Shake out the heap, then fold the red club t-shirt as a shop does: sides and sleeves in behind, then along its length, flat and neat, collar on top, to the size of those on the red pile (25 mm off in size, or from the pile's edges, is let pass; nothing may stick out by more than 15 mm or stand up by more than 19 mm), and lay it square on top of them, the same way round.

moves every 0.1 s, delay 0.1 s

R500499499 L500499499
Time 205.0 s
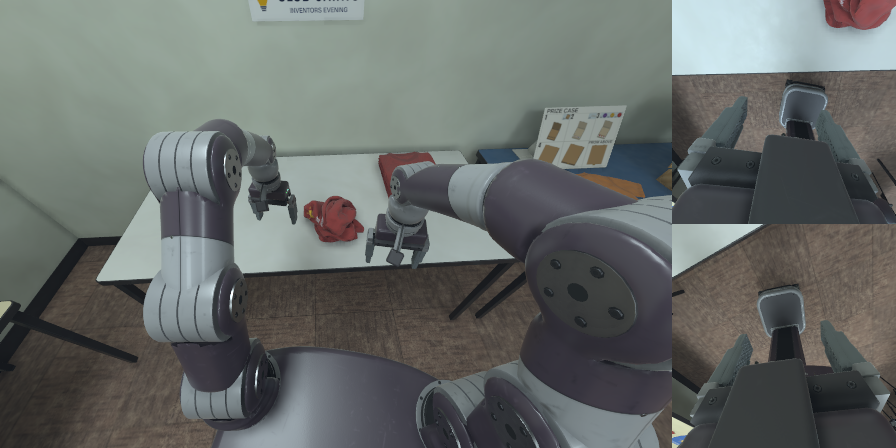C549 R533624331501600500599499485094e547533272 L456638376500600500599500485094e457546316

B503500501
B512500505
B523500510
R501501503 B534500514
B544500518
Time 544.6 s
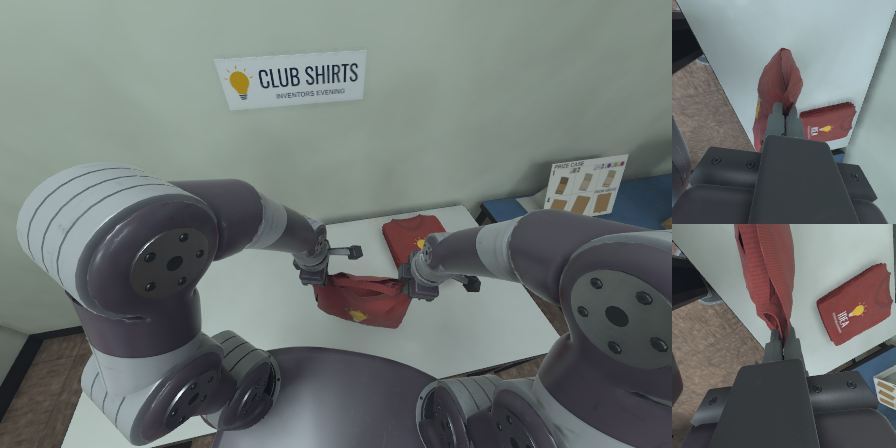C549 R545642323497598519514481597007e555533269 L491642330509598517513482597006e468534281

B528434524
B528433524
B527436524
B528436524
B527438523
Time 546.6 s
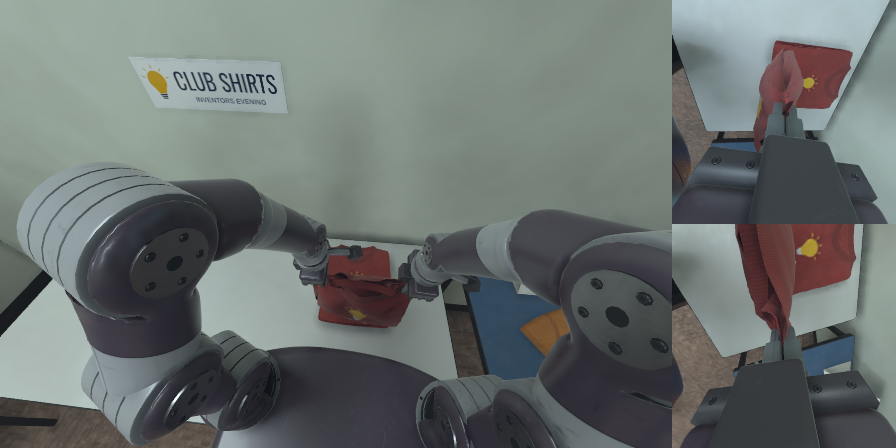C549 R545642323497598519514482597007e550533267 L491642330509598517513482597006e463534281

B502495502
hold
hold
hold
hold
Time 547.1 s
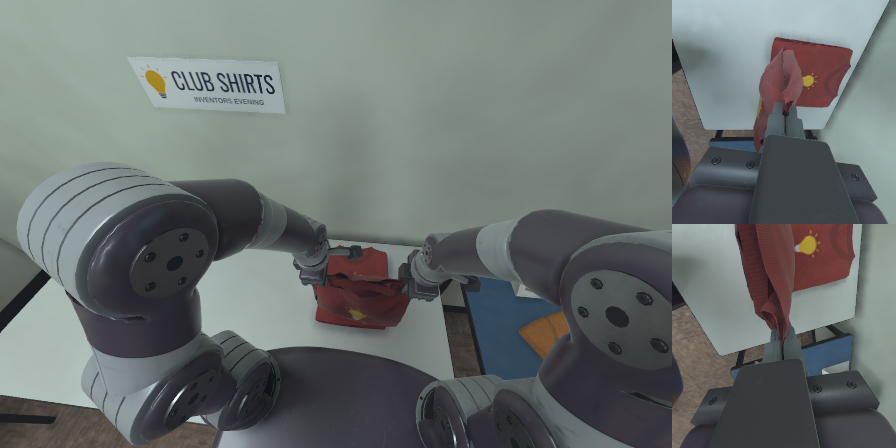C549 R545642323497598519514482597007e550533267 L491642330509598517513482597006e464534281

hold
hold
hold
hold
hold
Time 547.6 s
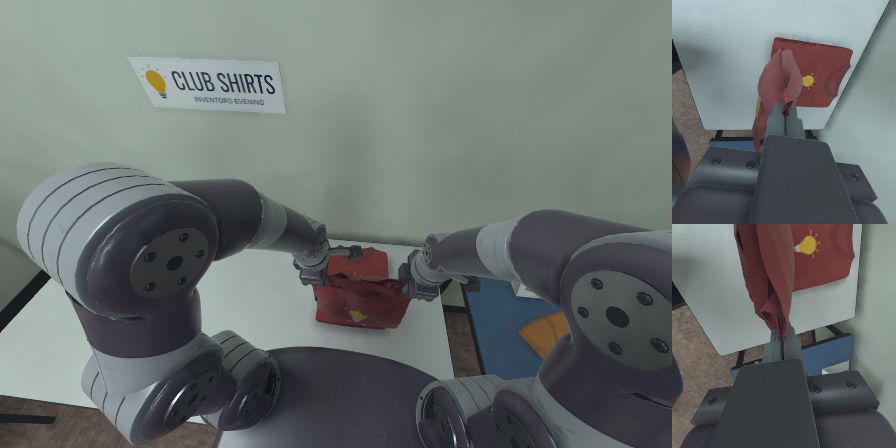C549 R545642323497598519514482597007e550533267 L491642330509598517513482597006e463534281

hold
hold
hold
R499504500500499500500 L498504499500499500500
R497509501500498500500 L497509498500498500500
R496512503499497499500 L496512498499497500500
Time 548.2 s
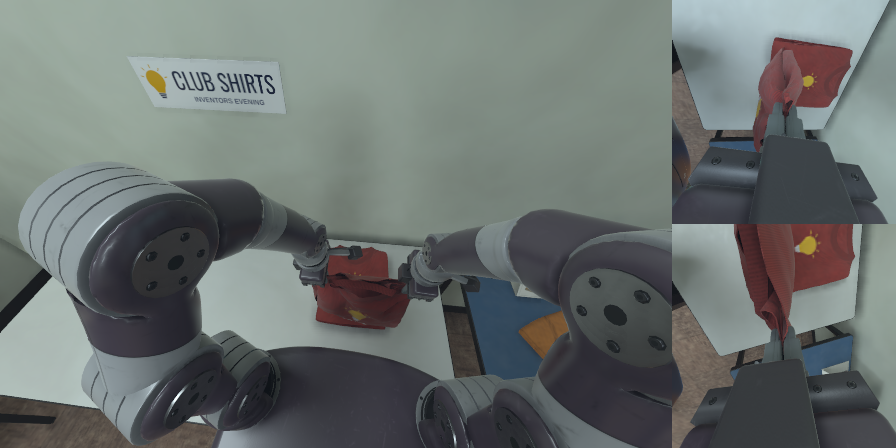C549 R545644323497598519513482597007e550533270 L491644330509598517512482598006e464534282

R496514504499497499500 L496514498499497500500
R497517504 L496517499499497500500
R497520504499498500500 L496520499499497500500
R498521504499498499500 L497521500499498500500
R500520504 L499520503
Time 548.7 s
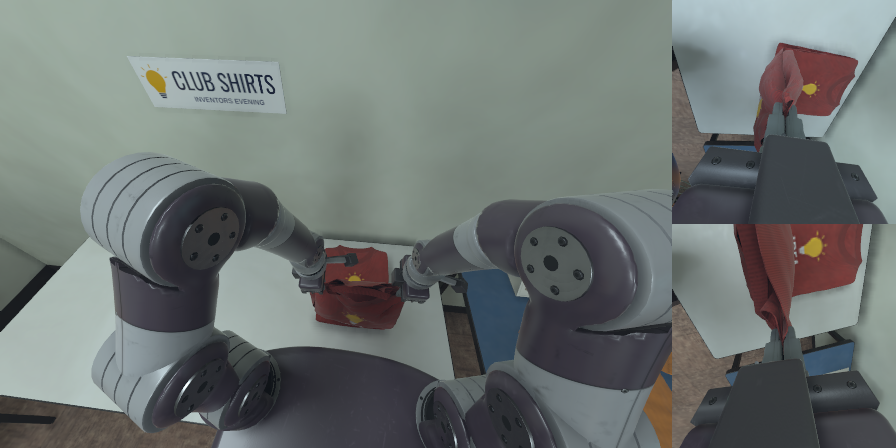C549 R543654325497599516508484598007e548537282 L489654330508599515507484598006e468538291

R500518507499500500500 L500518507499500501500
R501516511499500500500 L501516511499500501500
R502513515499500499500 L502513515499500501500
R501510518499500499500 L502510518
R501508518499500500500 L501508519499500501500
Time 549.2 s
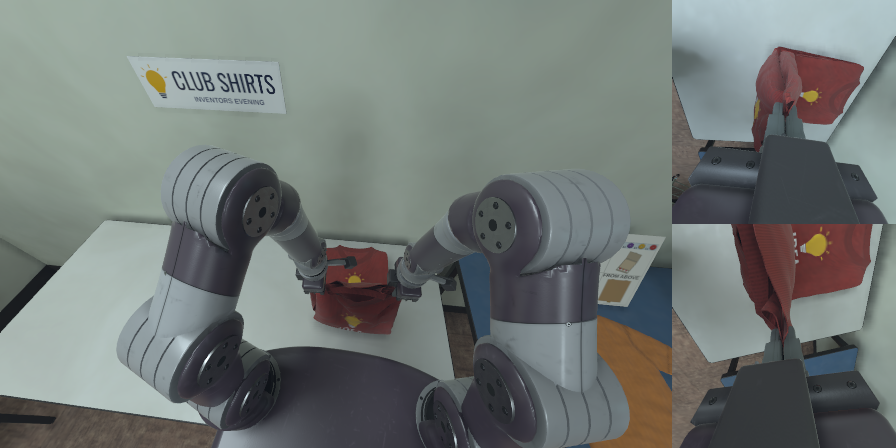C549 R543663332499599514508486599007e547544295 L489663336506599513507487599006e473544302

R501508518499499500500 L501508518499500501500
R501508518498499499500 L502508518499500501500
R501508518 L502508518499500501500
R502509518499500500500 L501509518
R502510518 L501510518499499500500
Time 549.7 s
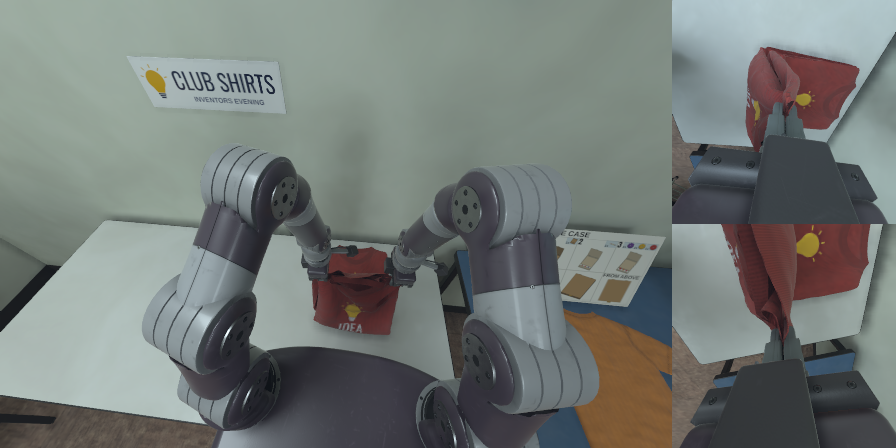C549 R544668342499599511507489599007e547550305 L490668346504599510508490599006e476550312

R501511517500500500500 L501510517
R501511517500500500500 L502511517500500500500
R501512517 L502512517
R501513516500500499500 L501513516
R501513516 L501513515500500501500
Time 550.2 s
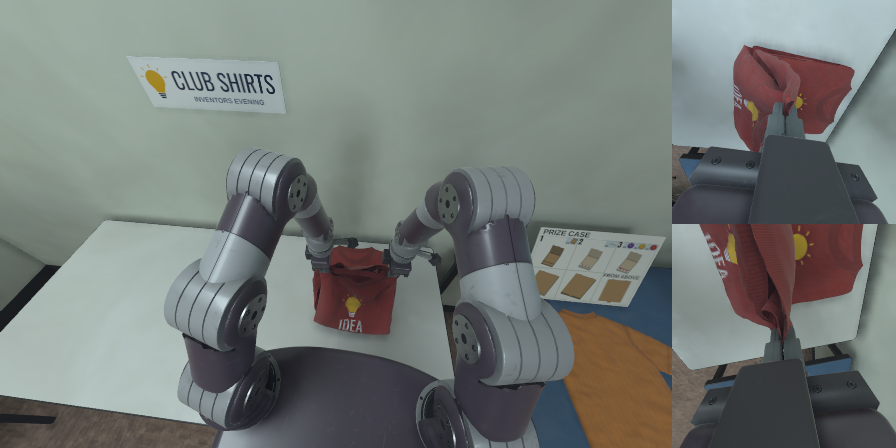C549 R545675352499600509508491599007e547558313 L491675356504600509508491599006e477558321

R501513516500500500500 L501513515
R501511514 L501512514
R501510511 L501510512
R501508509 L501508509
R500506507 L501506507
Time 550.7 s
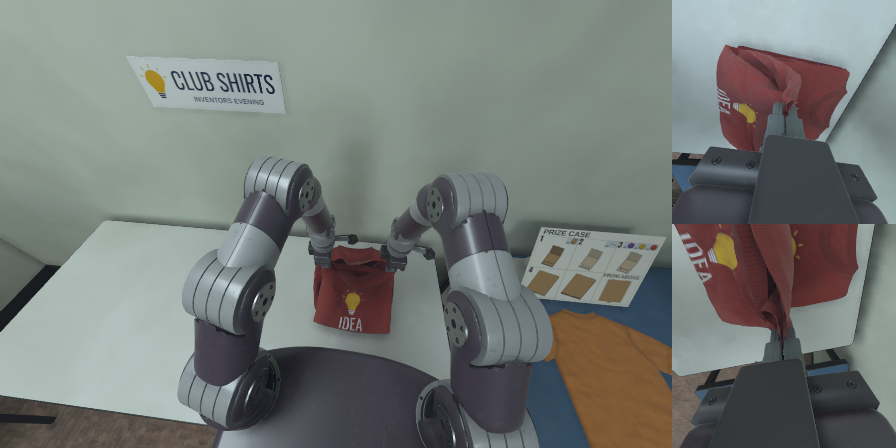C549 R546682360499600509508492599007e547565319 L491682364503600508508492599006e478565327

R500503503 L500503503
R500500500
L500499499
hold
hold
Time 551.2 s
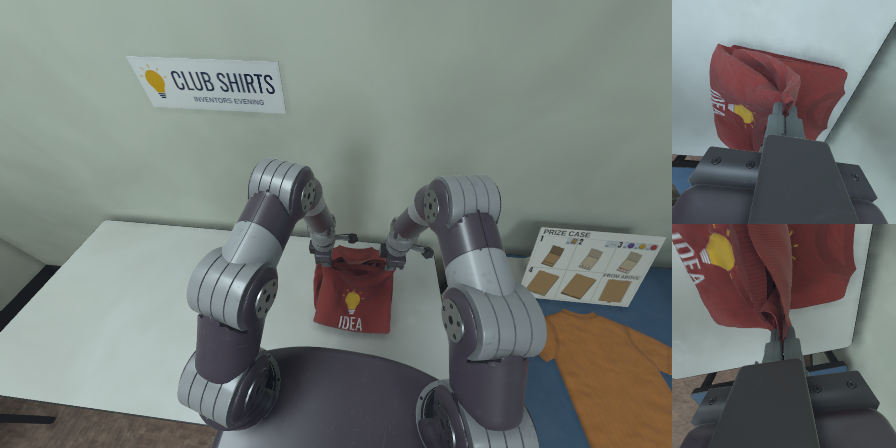C549 R546684362499600509508491599007e547567320 L491684366503600508508491599006e479566328

hold
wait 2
R500499503 L500499503
R500499507 L500499507
R501500510 L501499510
R501500512 L502499513
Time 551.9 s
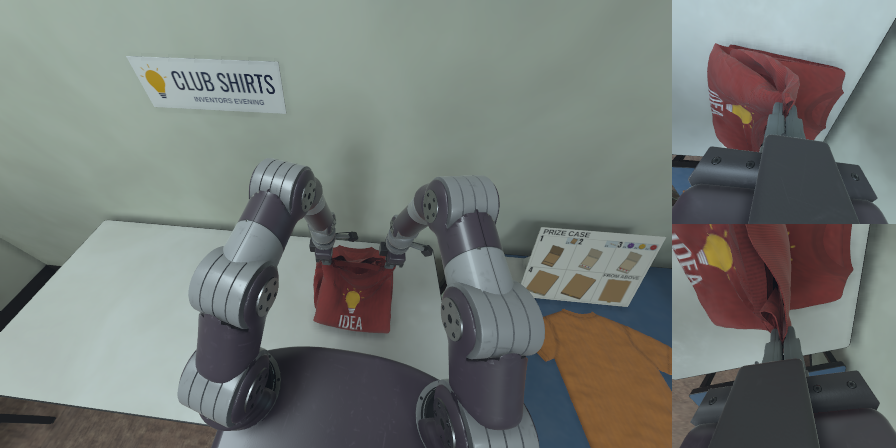C549 R546684365499600509508491599007e547568322 L492684369503600508508491599006e478567330

R501499514 L501500513
R500499513 L501500513
R500499510 L501499511
R500499508 L501499508
L500499504
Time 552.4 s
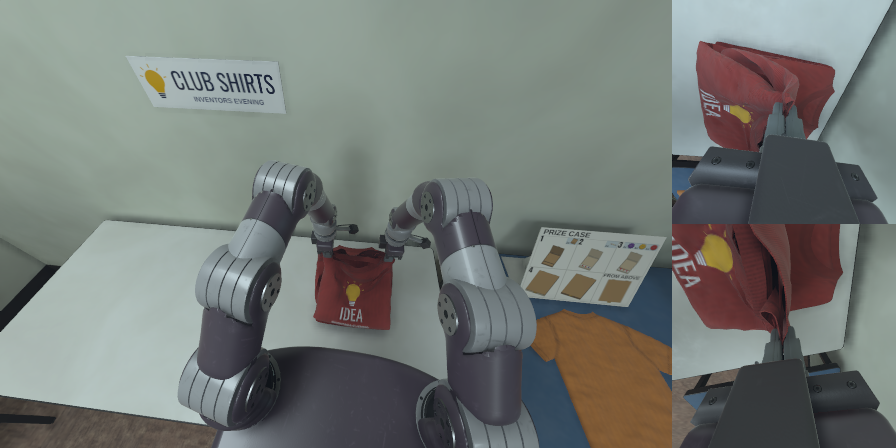C549 R546684372499600509508491599007e547571324 L492684376503600508508492599006e478570332

R500499500
hold
hold
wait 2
R500499499499499500500
hold
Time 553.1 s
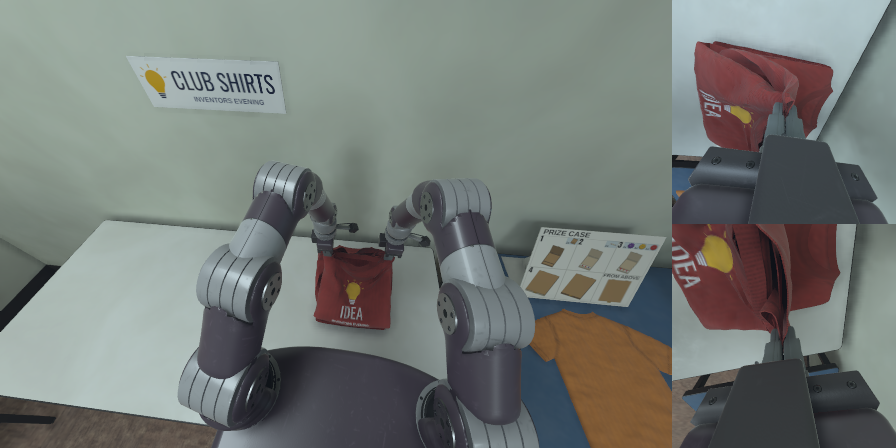C549 R546684372499600508507492599007e548571324 L492684376503600508508491599006e478570332

R501502502 L500502502
R501505506 L500505505
R501508509 L500508508
R501510511501500499500 L501510511
R501512513 L501512513
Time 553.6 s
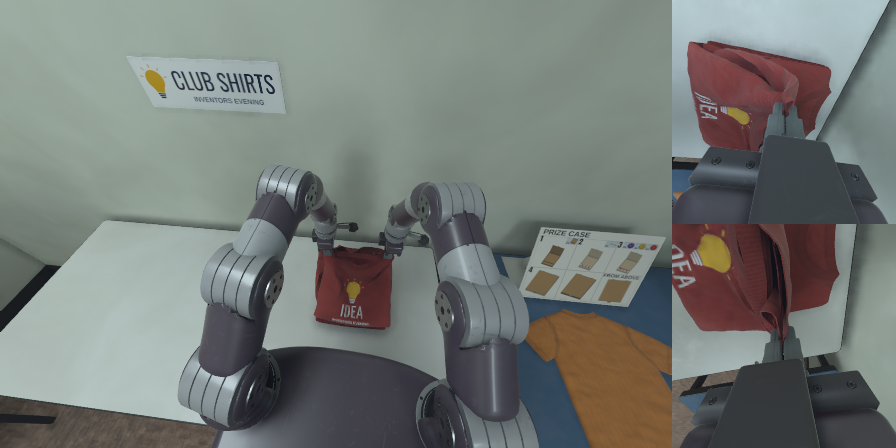C549 R547688376500600508507492599007e548576327 L492688380503600508508492599006e479575335

R501514514501500500500 L500514514501500500500
R501516514 L501516514502500500500
R501516514502500500500 L502516514502500499500
R501516514 L501516513502500499500
R501517513502500500500 L501517512502499499500
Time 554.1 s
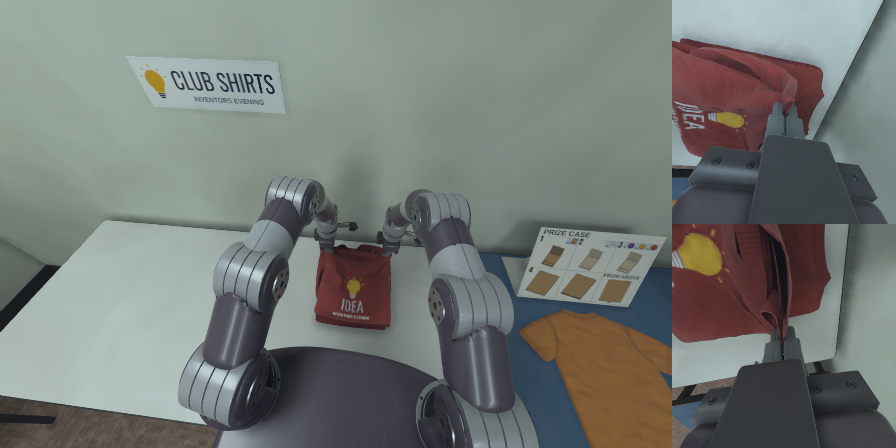C549 R547697384500600510507490599007e548588331 L493697388503599510508490599006e479586340

R501518512503500500500 L501518512503499500500
R501518512503500500500 L501518513503500500500
R501517512503500500500 L501517512503500499500
R501518512503500500500 L501518512503500499500
R501518511503499500500 L501518511503500499500
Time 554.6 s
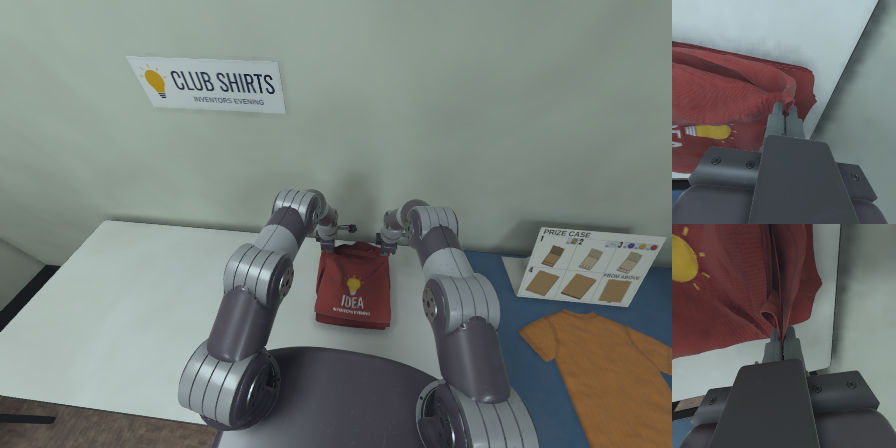C549 R548708392500599514508486599007e548600334 L494708396504599514507485599006e479598343

R501518510503499500500 L501518510
R500517510503500500500 L501517509502500499500
R500515509 L500515508503500499500
R500512506502500500500 L500512507
R501510504 L500510505
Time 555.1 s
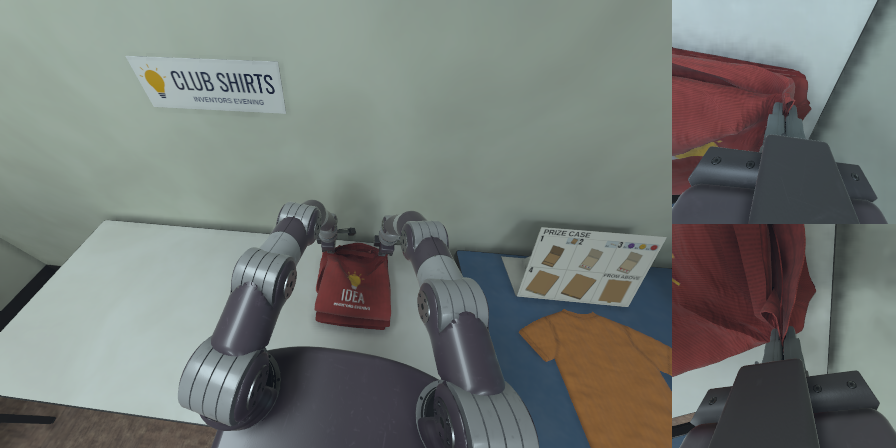C549 R548717397500598517507483598007e549613335 L494717401505598517507482598006e479609345

R501506501 L500506502
R500501500 L500501500501500500500
R500499499501500500500 L500499499
hold
hold
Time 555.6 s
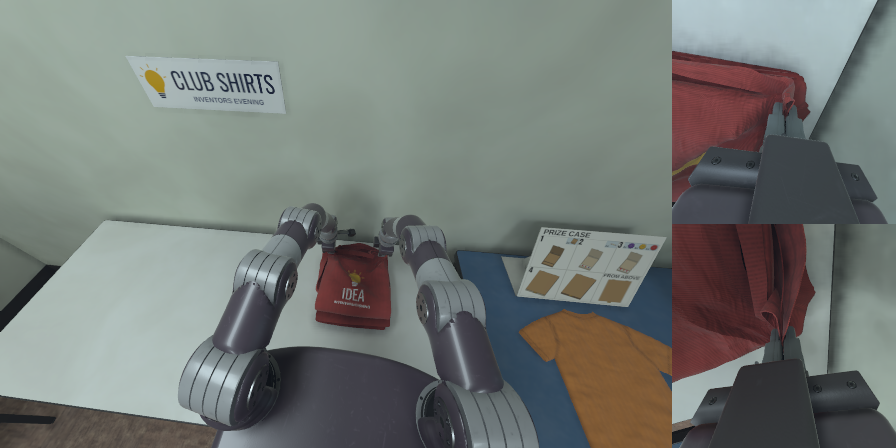C549 R549719398500598518508482598007e549615335 L494719402505598518507482598006e479611345

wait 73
R499492495 L500493495
R498486490499500500500 L500486490499500500500
R498481486498500500500 L499481487498500501500
R499479483498499500500 L498478484498499501500
R499475481498499500500 L498475480497499501500
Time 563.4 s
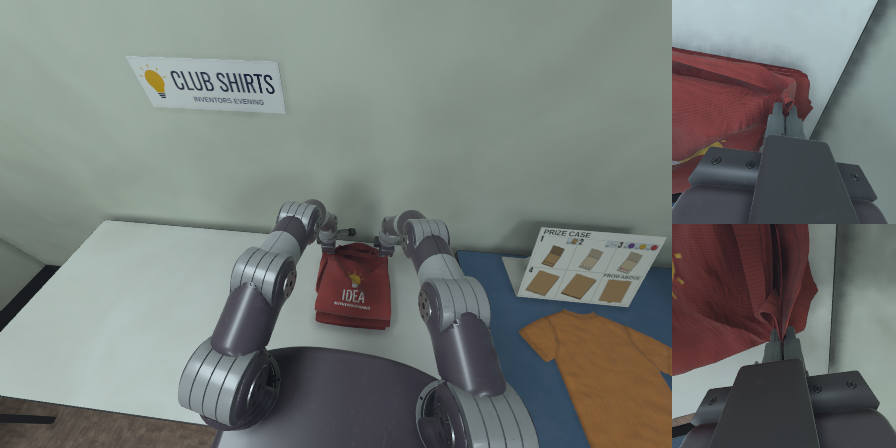C549 R548713393500599517508483598007e548604335 L494713398504599516507483598006e479601344

R498473477497500500500 L498473477497500501500
R498473476497500500500 L498473476497500500490
R498473475497500500500 L498474475497500500500
R498475474 L498475475
R498475474498500500500 L498474474498500501500
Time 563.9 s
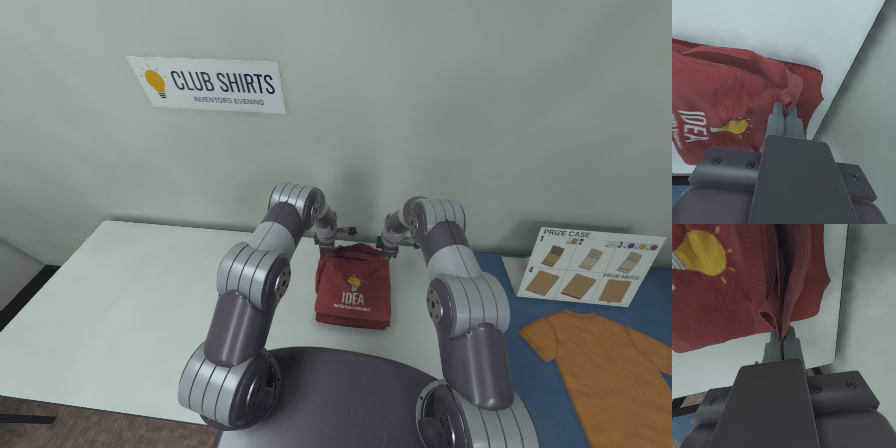C549 R547699382500599513507487599007e548585330 L493699386504599513507487599006e479584338

R498475474498500500500 L498474473
R498475473498500500500 L497475473498500500500
R498475473 L497476473
R498476473 L498476473
R498477473 L498477473
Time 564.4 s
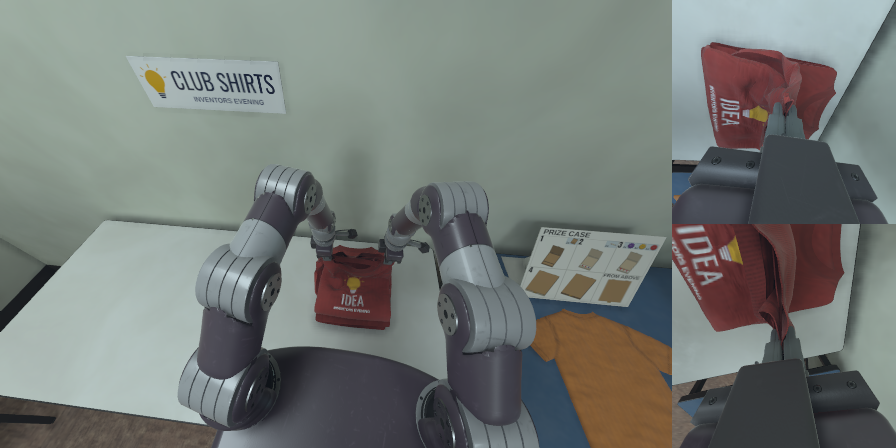C549 R546686367500599512508489599007e547568321 L492686372504599511508489599006e478568329

R498477473 L498477473
R498477473 L498477473
R498477472 L497477472
R497478472 L497478472
R497478472500500500500 L498478472500500499500
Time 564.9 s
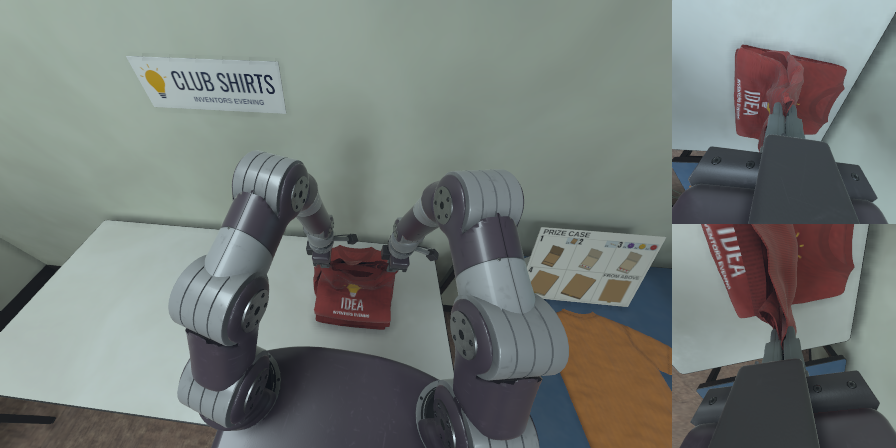C549 R545673353500599511508489599007e547555309 L490673357504599511508489599006e476554317

R498479472501500501500 L498479471501500499500
R498479471502499501500 L498479471501500499500
R498480471502499500500 L498480471501500499500
R498481471502500500500 L497480471502499499500
R498481471502500501500 L497481471502499498500
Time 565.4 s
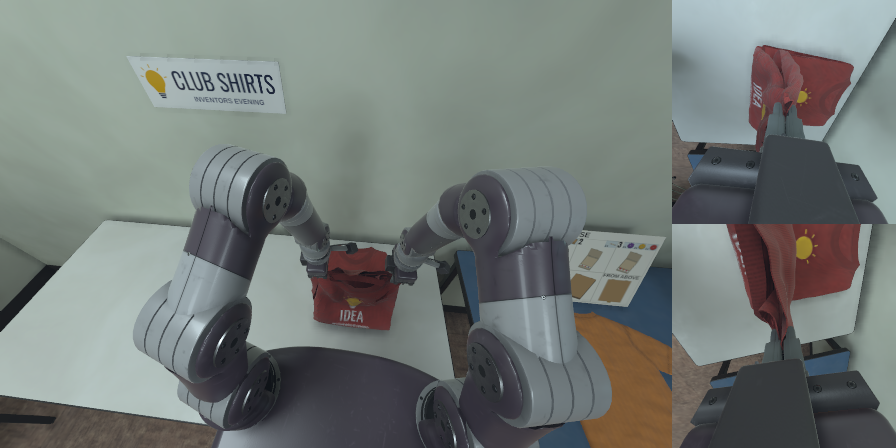C549 R544662338499599515507485599007e547543294 L489662342506599514507486599006e472543301

R497482471502500501500 L497482471501500498500
R497484473 L498484473501500499500
R498487476501500500500 L499487476501500499500
R499490480 L499490480
R499492484501499501500 L499492484500500499500
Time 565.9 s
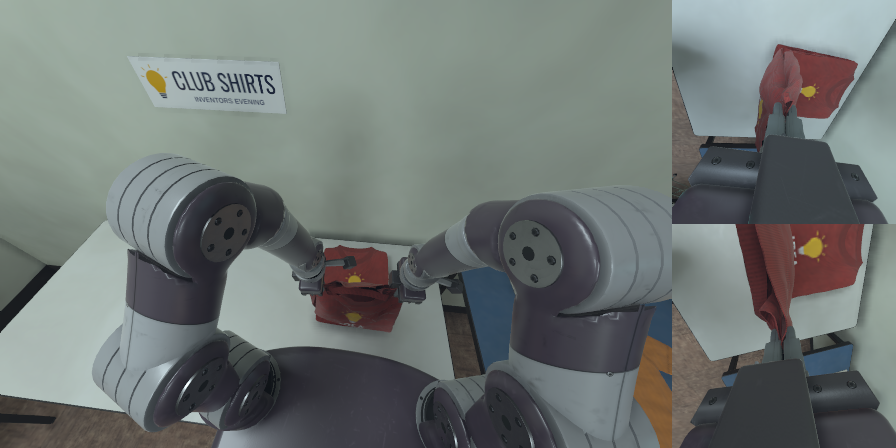C549 R543654324498598519508481598007e548537278 L488654328508598517507482598006e467537287

R499495491 L499496491
hold
L500499500
hold
hold
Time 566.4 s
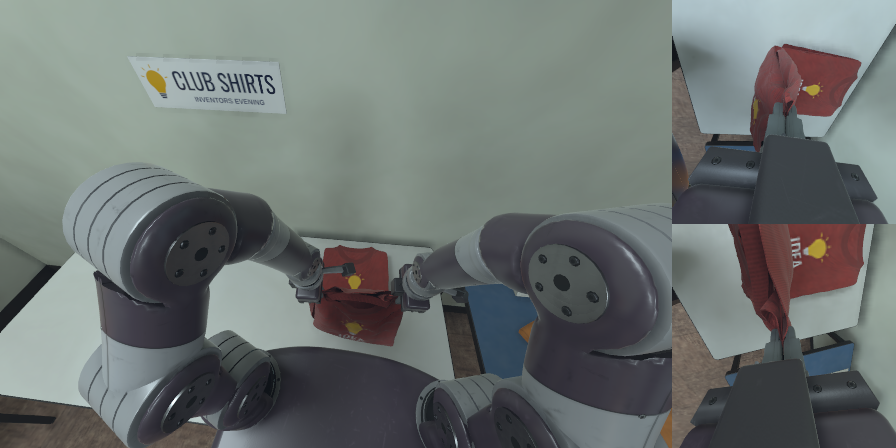C549 R542652321497598520508481598007e549536275 L488653325509598517507482598006e465536284

hold
hold
hold
hold
hold
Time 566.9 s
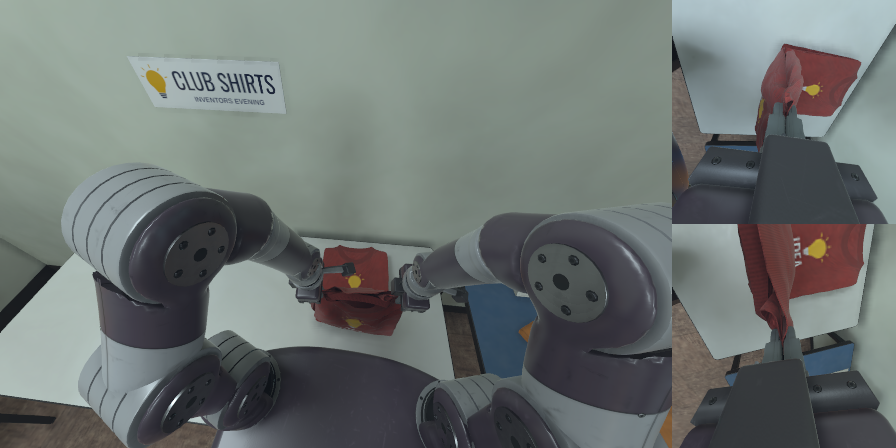C549 R542652321497598519508481598007e549536275 L488653325509598517507482598006e466536284

hold
hold
hold
hold
hold
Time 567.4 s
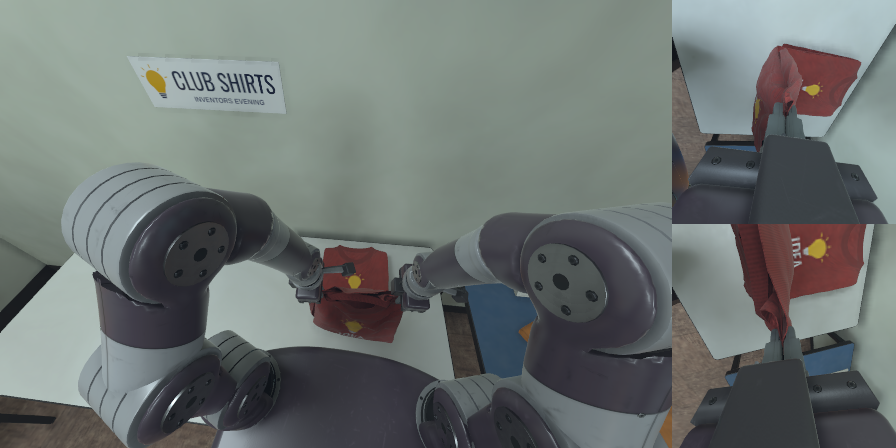C549 R542652321497598519508481598007e549536275 L488653325509598517507482598006e466536284

hold
hold
hold
hold
hold
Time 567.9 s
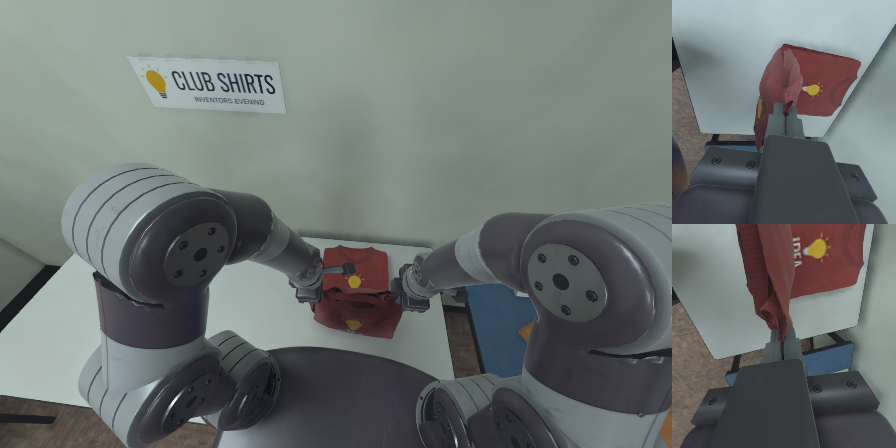C549 R542652321497598519508481598007e549536275 L488653325509598517507482598006e466536284

hold
hold
hold
hold
hold
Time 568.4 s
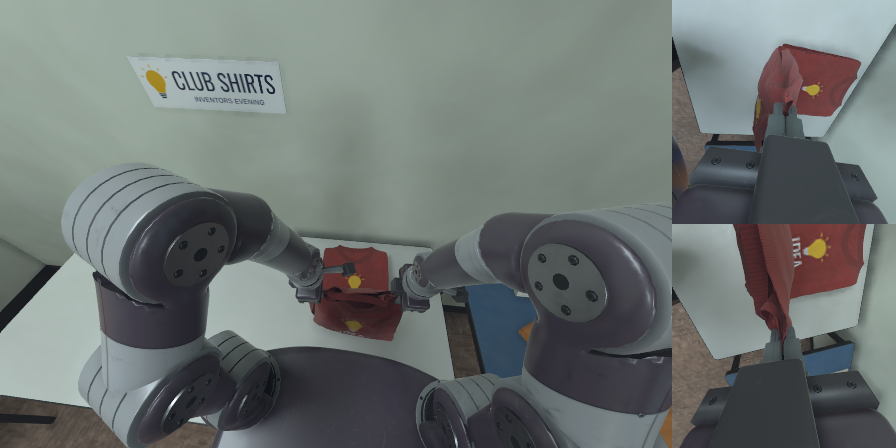C549 R542652321497598519508481598007e549536275 L488653325509598517507482598006e466536284

hold
hold
hold
hold
hold
hold
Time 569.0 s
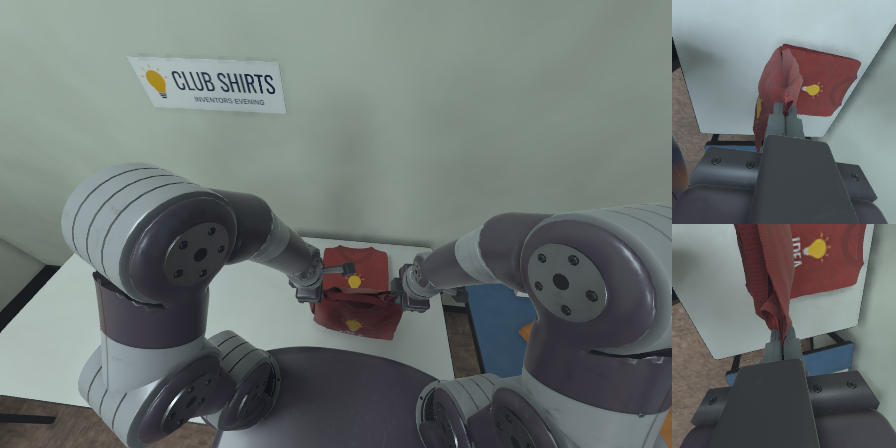C549 R542652321497598519508481598007e549536275 L488653325509598517507482598006e466536284

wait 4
R501505500499500499500 L501505500
R502512500 L502512500499500500500
R502516503498501500500 L502516503498500500500
R502518506498501500500 L502517506
R502517514498500499500 L502516514499499501500
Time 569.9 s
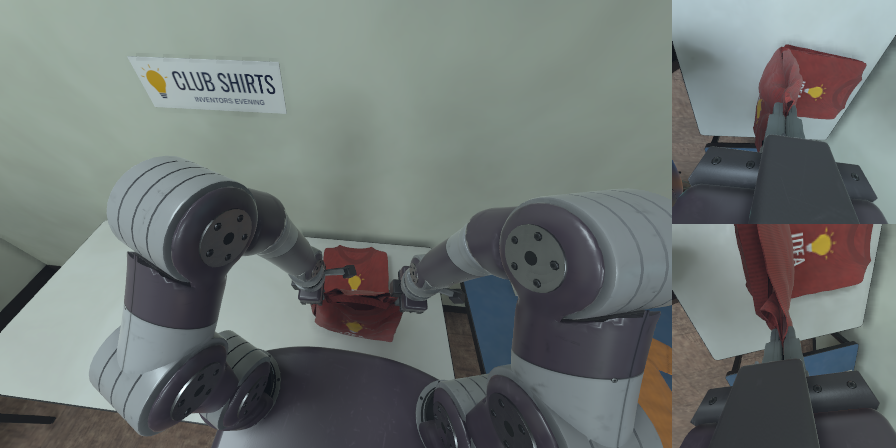C549 R543659322498599516509484598007e548539284 L489659326509598515507484599006e470540292

R502513521 L501514520
R502512523499500499500 L502512523499500501500
R502511524498500499500 L502511524498500501500
R502511524498500500500 L502511524498500501500
R501511524498500500500 L502511524499500501500
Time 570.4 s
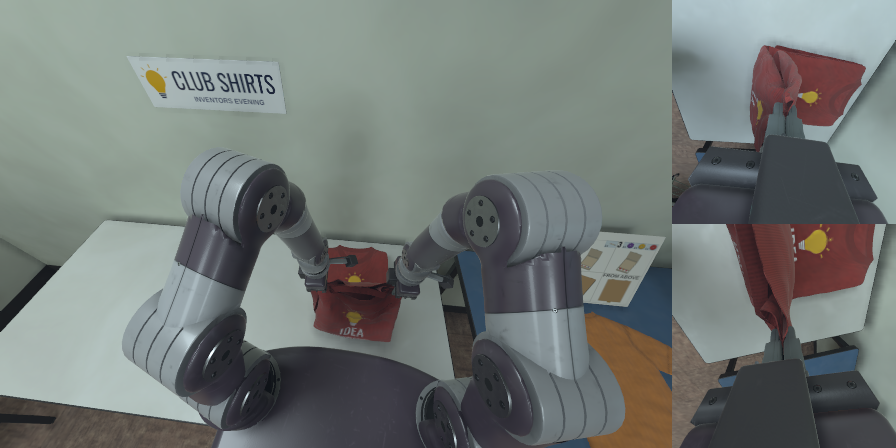C549 R544667335499599512508488599007e547547298 L490667339506599511507488599006e474547305

R501511524 L502512524
R502512524500500499500 L501512524500499501500
R502513522 L501512523
R502513522500500500500 L502513522500500500500
R501513523 L502514522500500500500
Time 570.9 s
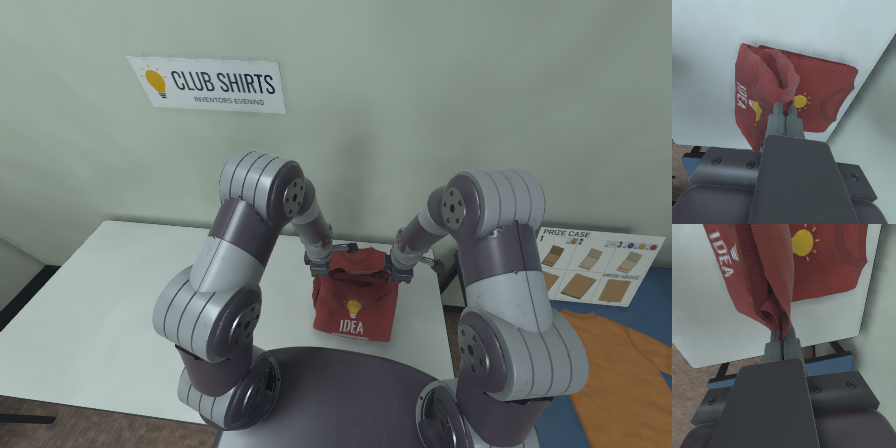C549 R545674348500599510508490599007e547555309 L491674352505599510507490599006e477555317

R501513523 L502514523
R502513523 L502513523
R502513523 L502512524
R501513524 L502512523
R501513524 L502513523
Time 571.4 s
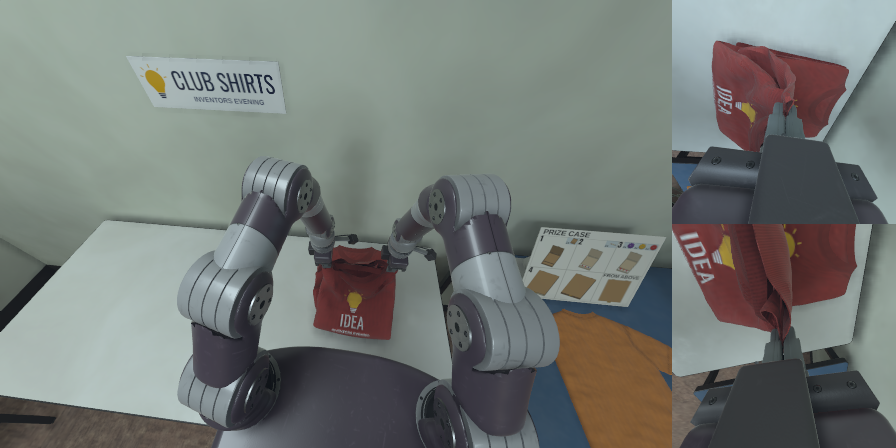C549 R546682361500600510508490599007e547566319 L492682366504599509507490599006e478565327

R502513523 L502513523
R502514522 L502514522500500501500
R502514522 L502515522
R501515522 L502515522501500500500
R501516521 L502516521
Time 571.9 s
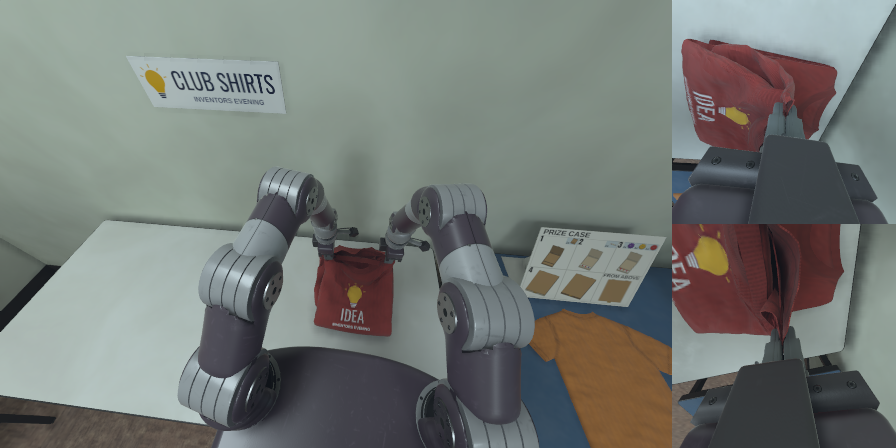C549 R547691374500600510508490599007e548578327 L493691378503600509507491599006e479577335

R501517520 L501517520
R501519519 L501519519
R501519519 L502519519
R501520518502500499500 L502520517502500500500
R501521517 L501520517503500499500
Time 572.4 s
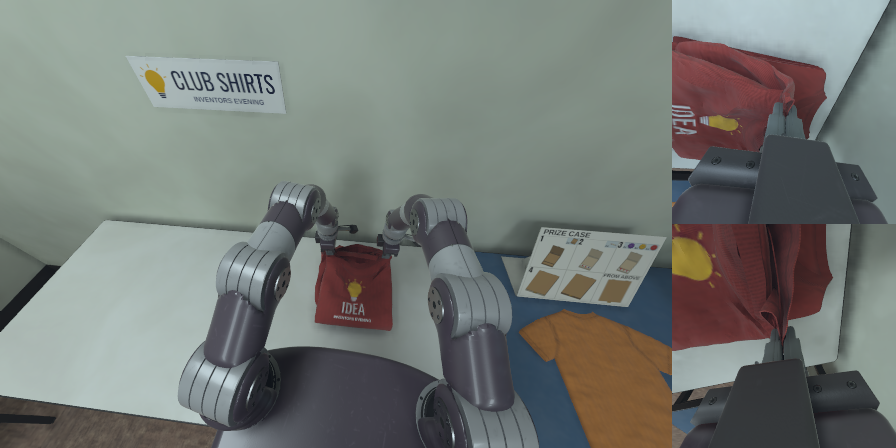C549 R548702386500599511508489599007e548593332 L494702390503599510508490599006e479591341

R501519513503499500500 L501519514503499499500
R501516511504499500500 L501517511503499499500
R501514509503500500500 L501514509503500499500
R501511507502500500500 L501511507
R500505504 L500505503502500500500
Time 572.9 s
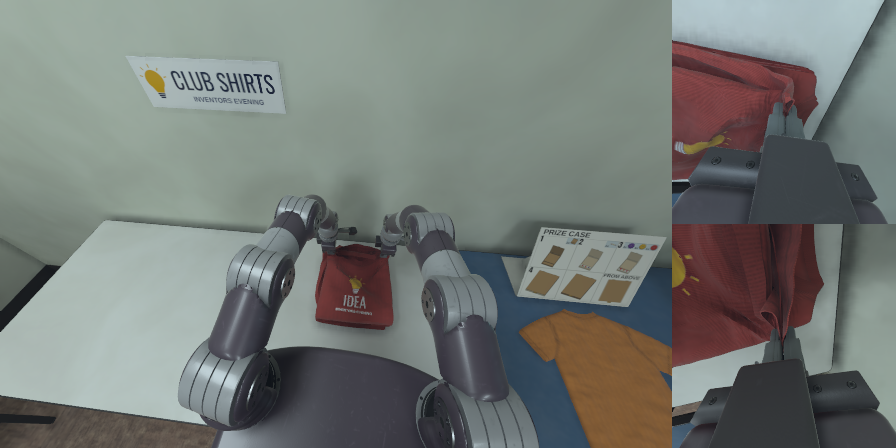C549 R549712392500599514508486599007e549605335 L494712396505599514507486599006e479602344

hold
R500499498501500500500 L500499499
L500499499
hold
hold
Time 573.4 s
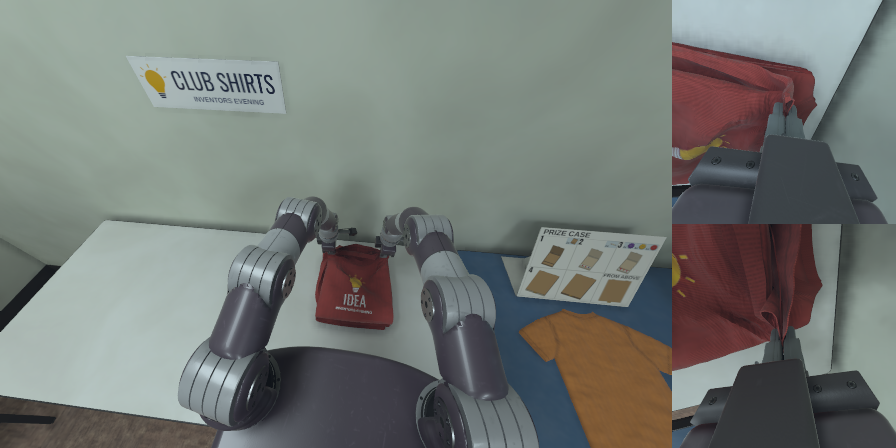C549 R549712392500599515508485599007e549605335 L494712396505599515507485599006e479602344

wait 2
R500501500 L500501500
R500505502 L500505502
R500508503501500500500 L500508503501500500500
R500509504 L499509504
R500510504501499501500 L499510504
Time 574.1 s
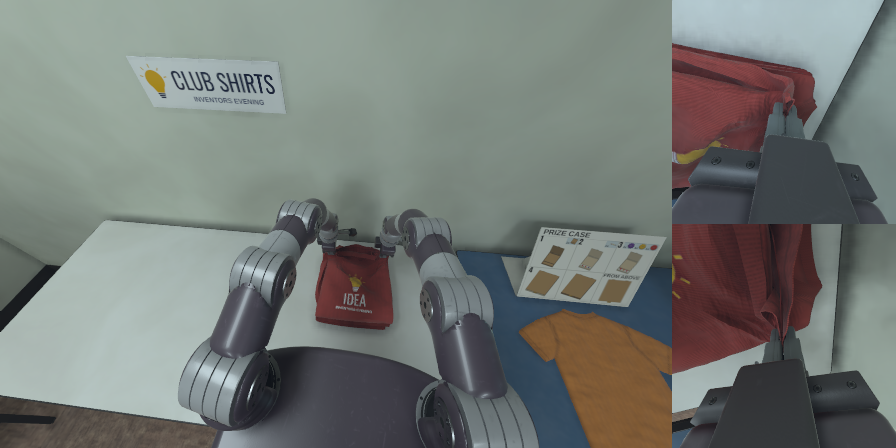C549 R549715394500599516508484598007e549609335 L494715398505599515507484598006e479607344

R500511505502499501500 L500512505502499500500
R500513505502500500500 L500513505
R500513504502500500500 L501512505502500499500
R500511503 L500511504502500499500
R500509503 L500510502
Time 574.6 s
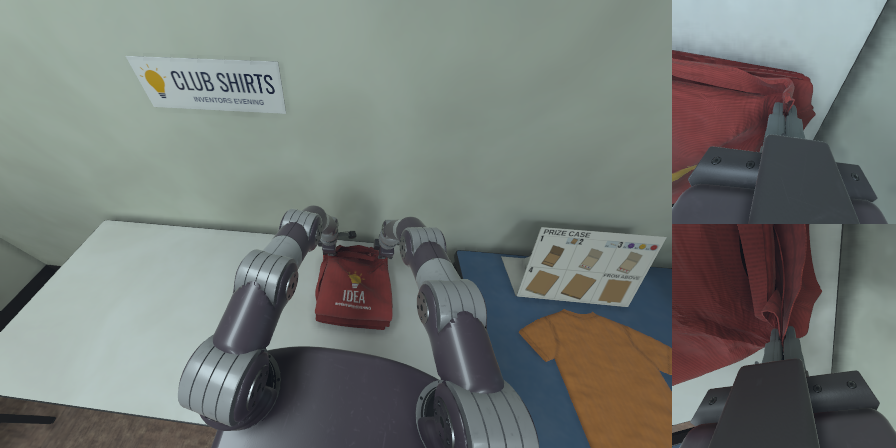C549 R549722397499598518508482598007e549618335 L494722401505598517507483598006e479615345

R500509502501500500500 L500509502
R500507501 L500507502502500500500
hold
R500501499501500500500
L500500499
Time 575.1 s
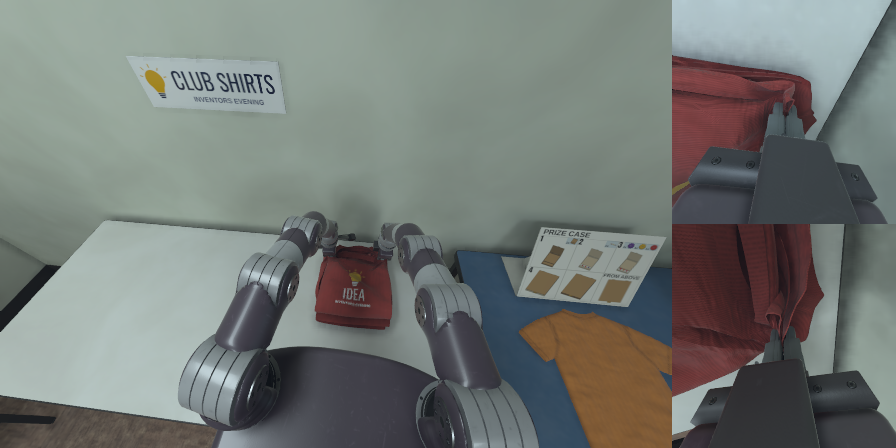C549 R549726398499598519508481598007e549623335 L494726402505598519507481598006e479619345

hold
hold
hold
hold
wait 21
R500497501501500499509 L500498501501500500511
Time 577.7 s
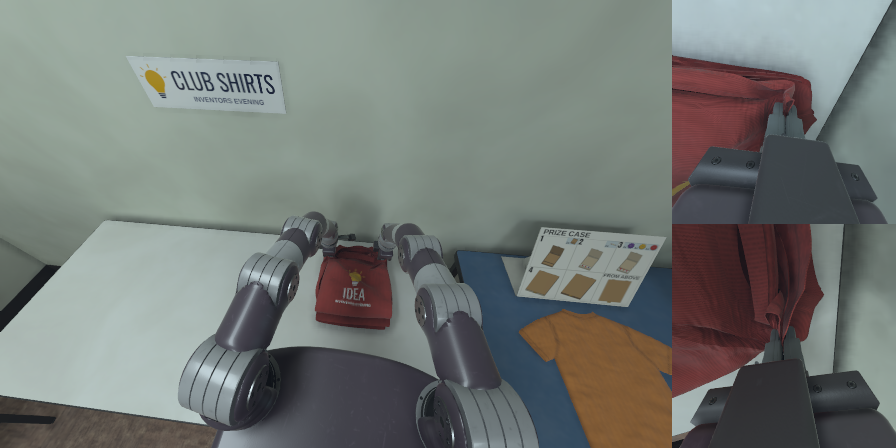C549 R549726398499598519508481598007e549623335 L495726402505598519507481598006e479619344

R500496503502500499518 L500496504501500499519
R500496505503500500500 L500496506502500499500
R501496507503500500503 L500497507503500500504
R501496509503500500500 L501497508503500499500
R501497509504500500500 L501497509503500499500
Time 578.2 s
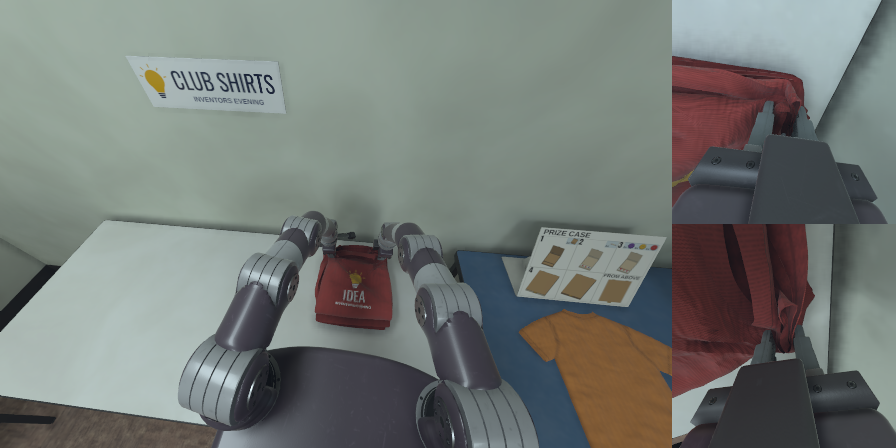C549 R549724401500597523508477597028e549623334 L495725405506597522507477597029e478619345

R501497510504500500500 L501497511504500499500
R501498510504500500500 L501497511504500499500
R501497511505500500500 L501498511504500499500
R501498510504500500503 L501498510504500499500
R500498509504500500500 L501498509504500499500
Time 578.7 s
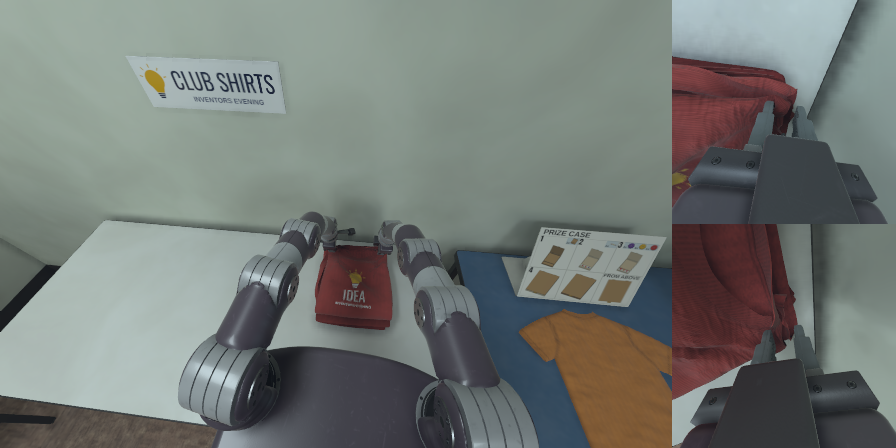C549 R550724407500595530508470595030e549627334 L495724412508596528507471596029e478623345

R500498508504500500500 L501499508504500499500
R500498507503500500500 L500499507504500499500
R501499504503500500500 L500498505503500500500
R501498502
hold
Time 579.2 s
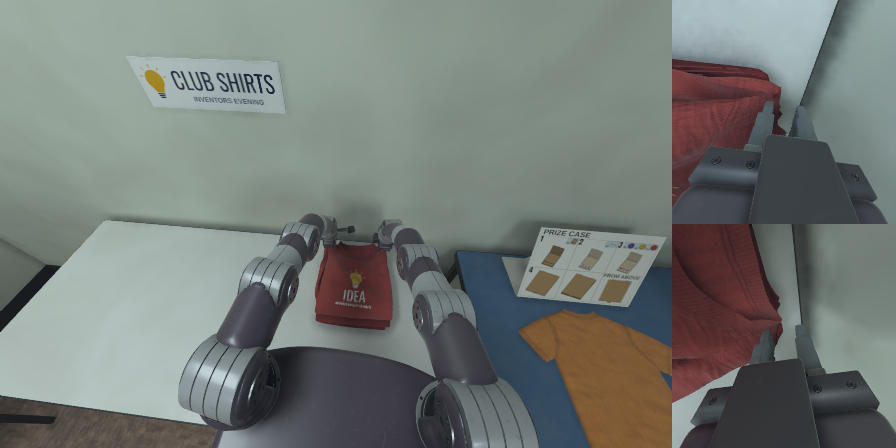C549 R550724412500593536508465593031e550631333 L496724416509594534506465594029e477625344

L500499499
hold
hold
L500498499
hold
L500498498
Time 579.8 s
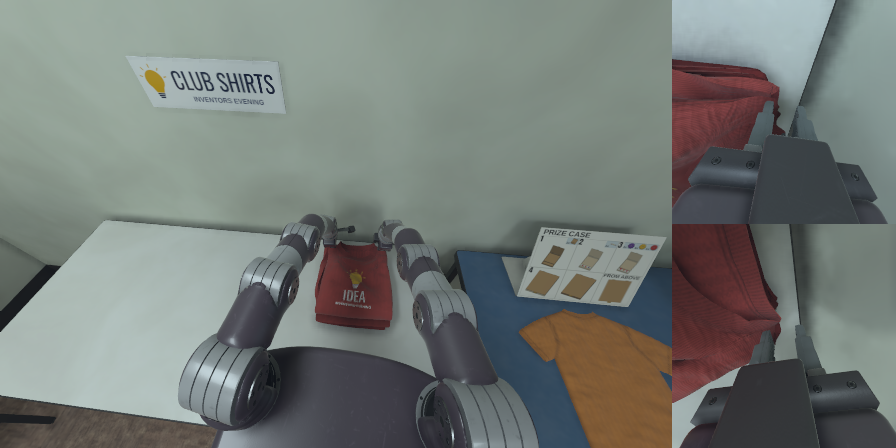C549 R550724412500593536508464593031e550631333 L496724416509594534506465594029e477625344

R500498497 L499498498
hold
hold
hold
R499489498500501500503 L500490497500501500505
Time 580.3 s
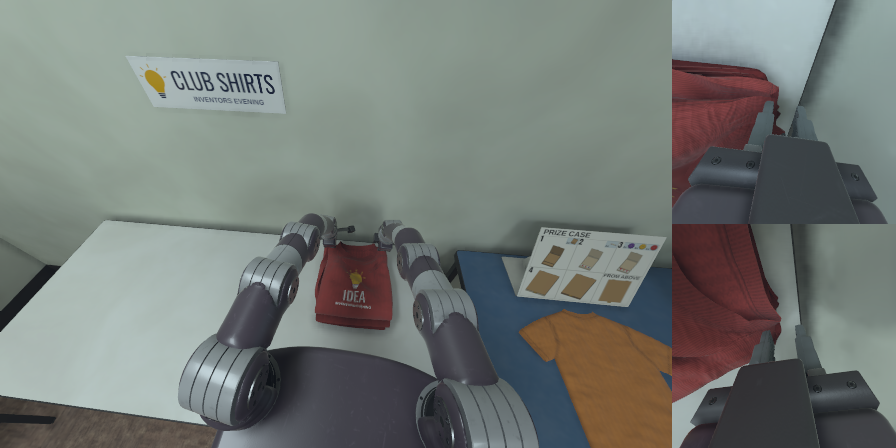C549 R550723412500593536508464593031e550630333 L495723416509594534506465594029e477624344

R499480495500501501509 L501480495500501500511
R499473492499501501500 L502472493500501500500
R500469489498501501510 L503469489499502501510
R502468482496501500500 L507469482497501501500
R505469474494500499509 L511469475495500500510
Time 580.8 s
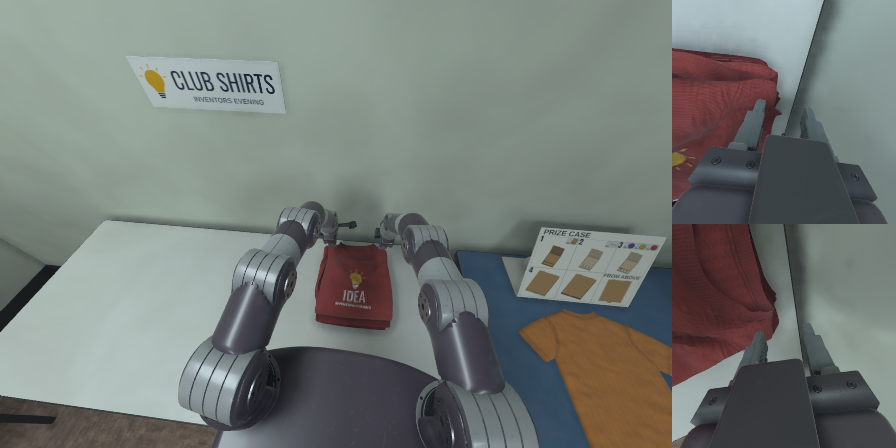C549 R550710407500594533510467594050e550609335 L497710411509594532509467594050e479607344

R507471468494500499500 L514471469493500501500
R507474465493500500509 L516474465492500501509
R508477464492500500500 L515477465492500501500
R508477465492500500508 L516477466493501501507
R507480467493500500500 L514479468493501501500
